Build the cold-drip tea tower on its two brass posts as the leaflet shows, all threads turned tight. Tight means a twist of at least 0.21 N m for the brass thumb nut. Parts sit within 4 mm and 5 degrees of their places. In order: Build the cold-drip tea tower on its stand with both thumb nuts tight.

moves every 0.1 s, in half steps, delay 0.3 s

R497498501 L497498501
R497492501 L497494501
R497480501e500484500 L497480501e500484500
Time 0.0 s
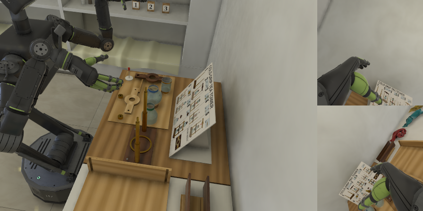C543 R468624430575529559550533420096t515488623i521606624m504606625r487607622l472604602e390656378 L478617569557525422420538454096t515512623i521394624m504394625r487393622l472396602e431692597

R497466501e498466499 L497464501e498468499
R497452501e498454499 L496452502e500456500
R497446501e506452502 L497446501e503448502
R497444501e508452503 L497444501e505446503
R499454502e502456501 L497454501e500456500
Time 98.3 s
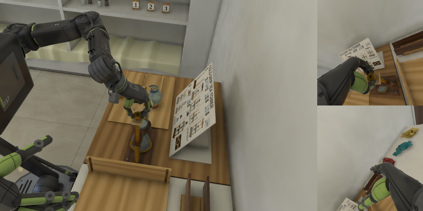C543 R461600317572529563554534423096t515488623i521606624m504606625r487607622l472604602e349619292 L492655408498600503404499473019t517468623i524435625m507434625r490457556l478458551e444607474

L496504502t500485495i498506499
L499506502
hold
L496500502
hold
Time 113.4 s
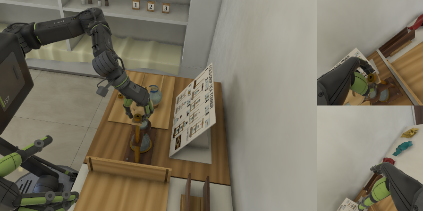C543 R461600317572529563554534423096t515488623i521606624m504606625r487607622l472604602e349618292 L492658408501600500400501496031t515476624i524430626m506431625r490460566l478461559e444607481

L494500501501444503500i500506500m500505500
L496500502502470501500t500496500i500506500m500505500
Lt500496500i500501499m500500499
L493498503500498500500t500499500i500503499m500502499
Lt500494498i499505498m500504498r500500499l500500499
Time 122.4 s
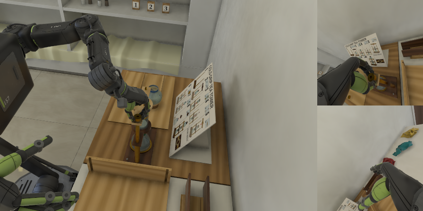C543 R461600317572529563554534423096t515488623i521606624m504606625r487607622l472604602e349618292 L492658408500600501406500467019t516470624i523436625m505436625r491460561l479460555e445609474

L497496501498598499500
L499494502498596499500r500499498l500499498
L498494503500592500500e498530532
L498496503500588500500
L499496502498588499500i499507498r499498499l500499499
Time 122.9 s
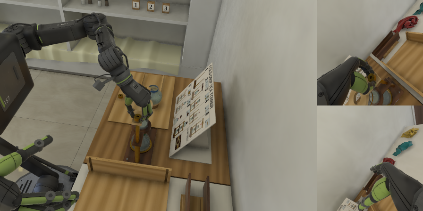C543 R461600317572529563554534423096t515488623i521606624m504606625r487607622l472604602e349618292 L492658408500600501417499556020t516471624i523437625m506436625r490460557l479459552e445617494

L498496503498590499500
L498496503500592500500
L499496502500588500500t499489497i499505498m500505498e509506430
L497496501500570500500t500496499i500502499m500502499
L496496502500544500500t500501500i500499500m500499500
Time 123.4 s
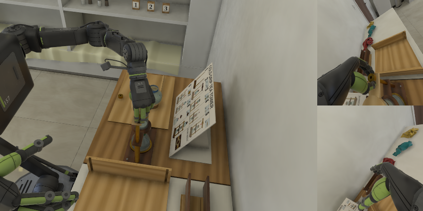C543 R461600317572529563554534423096t515488623i521606624m504606625r487607622l472604602e349618292 L492658408500600501487499599020t516471624i524437625m507436625r490458556l478458551e447626490

L496496502500508500500t500503500i500497500m500497500
L498498503501474498500t499503499i500495500m500495500
L500498504501442498500e495492556
Re500498500 L497498505501418498500t500501500i500497500m500497500r500501501l500500501
L495498504500412500500t500501500r500501502l501502503
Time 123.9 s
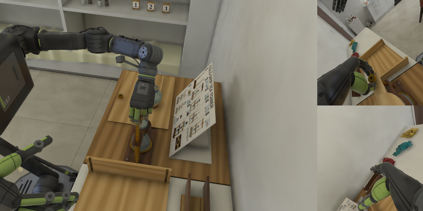C543 R461600316572529563554534423096t515488623i521606624m504606625r487607622l472604602e349619292 L492658408500600500517500599026t516475624i524435625m507434625r490458556l478458551e447626481

L497496501498414499500r500502506l501503504
L498498499500414500500t499500500l500501504
L497496501500414500500l500501503
L497498501498410499500r500500502
L497498501498404499500r500500502l500500502e498458454
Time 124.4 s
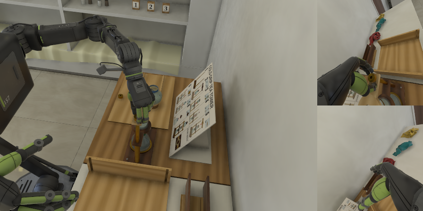C543 R461600317572529563554534423096t515488623i521606624m504606625r487607622l472604602e349618292 L492658408500600501438499578031t516476624i524431625m507430625r490460561l478460555e445617496

L497498501499402502500r500500502l501500502
L497498501500402500500i500499500r500500502
L496500502500402500500r500500502l501500502e497478408
L498498503500400500500
L498498503502412501500t500497500i500504500m500505500l500500501
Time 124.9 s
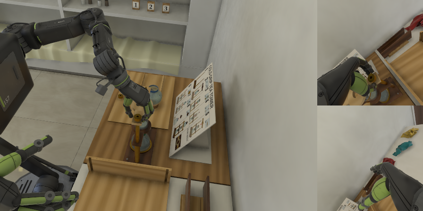C543 R461600317572529563554534423096t515488623i521606624m504606625r487607622l472604602e349618292 L492658408500600501400500501031t515476624i524431625m507430625r490460564l479461558e444608483

L494500501502438501500
L493500503499464502500t500497500i500504500m500505500
L495498504499484502500t500497500i500504500m499500500
hold
Lt500497500i500499500
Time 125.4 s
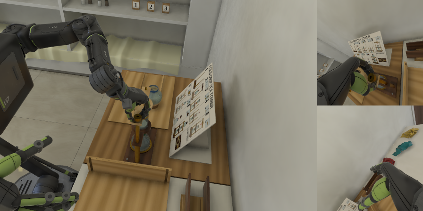C543 R461600316572529563554534423096t515488623i521606624m504606625r487607622l472604602e349619292 L492658408501600500421501438025t515473624i524434625m507433626r490460566l479461560e443607464

Lt500499500i499501500m500503500
L497498501500508500500t500493498i499505498m500506498r500500498l500500498
L499498502500522500500t501489497i499508498m500508497r500500497l501500497
L498498503500544500500t501492498m500506498r500500497
L498498503500572500500t500493498i499506499r500500497l501499497
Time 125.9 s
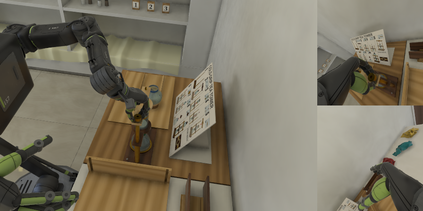C543 R461600317572529563554534423096t515488623i521606624m504606625r487607622l472604602e349619292 L492658408500600501421501439022t515471624i524434625m506434626r490460565l479461559e443607464

L499496502500590500500i499505499r500500497
L499496502498596499500m500504498r500500497l500500498
L496496502498598499500t500492498r500499497l500500498e502520579
L496496502500598500500t500491498l500500498
L499496502500596500500t500489497i499505498m500505498r500499497l500499498
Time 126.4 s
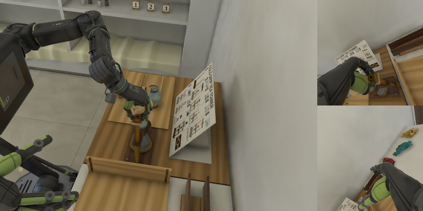C543 R461600317572529563554534423096t515488623i521606624m504606625r487607622l472604602e349619292 L492658408500600501400500493020t516471624i523436625m506435625r490460561l479460555e444608478

L499496502498592499500t500488497i499506498m500506498l500499498
L498496503498590499500t500487496r500499498
L500496504500588500500t501486496i500507498m500507498l500499499
L501496503500588500500r500498499
L499498502500590500500
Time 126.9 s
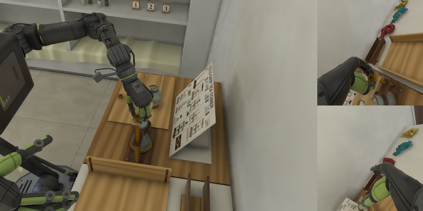C543 R461600317572529563554534423096t515488623i521606624m504606625r487607622l472604602e349619292 L492658408500600501439499579020t515471624i523436625m506435625r490459557l478459552e445619496

L499498502500592500500t499488497i499505499m500505498e507514433
L496498502500574500500t499496499i499502500m500502500r500501500
L496498502500548500500t500501500i500499500m500499500
L496498502500512500500t500503500i500497500m500497500
L496498502502478501500t499503500i500496500m500496500
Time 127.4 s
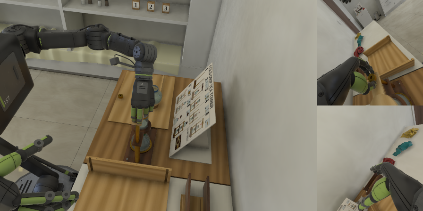C543 R461600317572529563554534423096t515488623i521606624m504606625r487607622l472604602e349619292 L492658408500600500514500599020t516472624i524437625m506436625r490457556l478458551e447625483

L498498503503446499500i500497500e495486549
Re500500500 L498498503501420498500
L497498505500410500500i500498500m500498500r500501504l500501501
L496494502498414499500l501502505
L497498501500416500500t499501500r500501507l500501504
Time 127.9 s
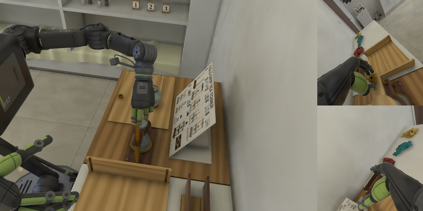C543 R461600317572529563554534423096t515488623i521606624m504606625r487607622l472604602e350619292 L492658408500600501484499599028t516475624i524433625m506432625r490458556l478458551e446622491

L497498501500414500500i500499500l501502504
L496498500500412500500r500500504l501502503e499470476
L497498501498406499500l501501503e505490458
L499498502498398499500r500500502
L499498502499392502500
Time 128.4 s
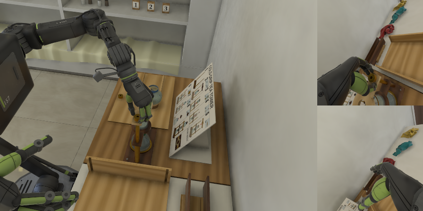C543 R461600317572529563554534423096t515488623i521606624m504606625r487607622l472604602e349618292 L492658408500600502417499556031t515476624i524431625m506430625r491460564l479462557e444611494

L497498501500388500500l500499501
L494500501502388501500e493492391
L496500502502388501500
L495500504502402501500t500496500i500504500m500505500
L493500503501432503500
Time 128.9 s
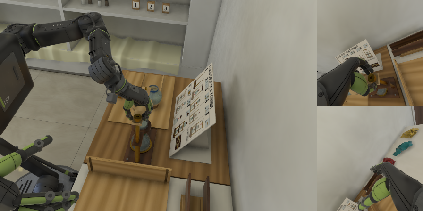C543 R461600317572529563554534423096t515488623i521606624m504606625r487607622l472604602e349618292 L492658408501600500408501460031t515476624i524430625m506430625r491460566l479461559e444608472

L495500504501462503500t500496500i500504500m500505500
L495500504t500496500i500504500m500500499
L493498503500496500500i500499500
L494498501t500499500i499501500m500503500
Lt500494498i499505499m500506499r500500498l500500499
